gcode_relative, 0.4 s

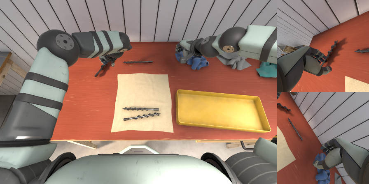R 573 -201 1030, 13 4 -99, 96 26 14, 42, tips 13 12 104, 18 67 105, 3 67 105, -10 67 102. L 613 160 927, 2 -1 -100, -64 -77 0, 28, tips 13 -19 105, 18 -60 106, 4 -60 105, -10 -60 102. Base. Head 0 62. Camera 120 -1 1514, 47 0 -88, 0 -100 0

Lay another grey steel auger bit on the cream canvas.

T2 G91 G1 X40.1 Y27.4 Z-4.3 A-0.9 B-0.5 C9.4 S28.4
